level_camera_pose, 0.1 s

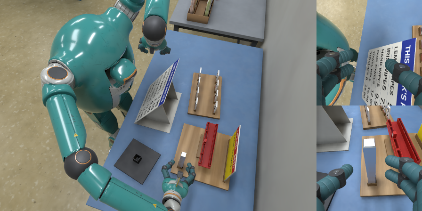R 85 799 226, 26 51 82, 95 1 -30, 46, tips 0 -32 146, 12 31 147, -12 31 147. L -17 594 640, -2 85 53, 97 15 -19, 45, tips 0 32 145, 12 -30 146, -12 -30 146. Base. Camera 959, 0 85 53, 100 0 0
R521700306526551582595501470046t500500500i500500500m500500500 L496648410498585553597515481045t500500500i500500500m500500500 B500500500

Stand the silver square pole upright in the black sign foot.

R522700308526551582595501470035t500506500i500495500m500495500
